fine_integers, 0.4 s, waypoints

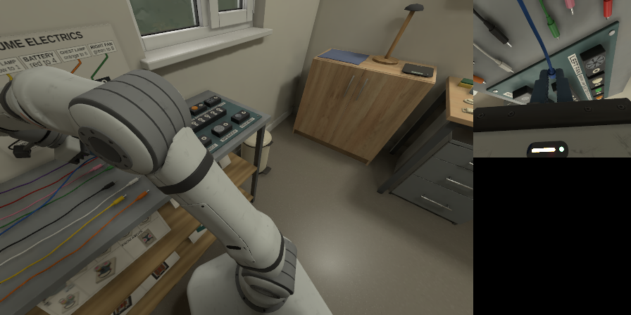R 503 312 879, 23 -47 -85, 97 9 21, 11. Base. Camera -3 116 1245, 63 -29 -71, -42 -91 0
50321,31169,87948,18137,18832,-2501,1075,0,0,0

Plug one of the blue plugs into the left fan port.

53880,28224,89554,22694,17092,1356,0,24,-1,0
